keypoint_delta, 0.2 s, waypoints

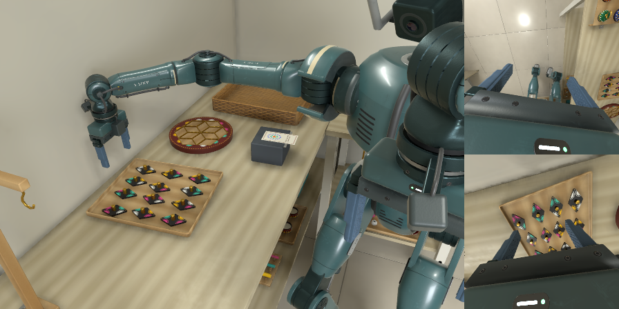R -366 599 910, 1 100 2, 40 -2 92, 90. L 171 323 271, 0 100 0, -74 0 67, 110. Base. Camera 749, -2 56 83, 100 4 0

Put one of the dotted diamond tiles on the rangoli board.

R500509496514500532486501467 L500500500 B500500500
